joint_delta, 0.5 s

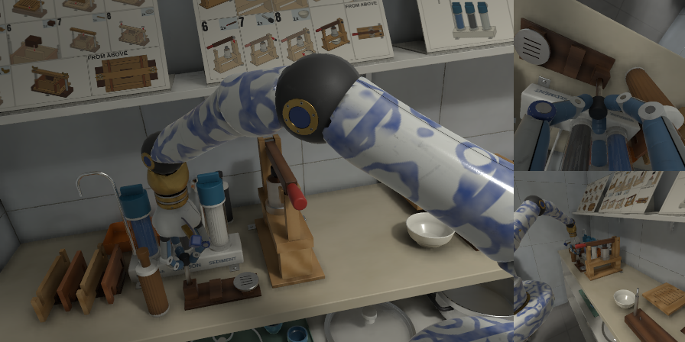R joints -50 52 -10 66 6 55 -39, 517 426 110, 14 5 -99, 16 98 7, 16, tips 0 -17 146, 13 8 146, -13 7 145. Torso joints 536. Camera -132 354 585, 89 -14 -43, -20 -97 -11

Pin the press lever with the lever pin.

R604356560627562439388485t500513494i484491491m515491491
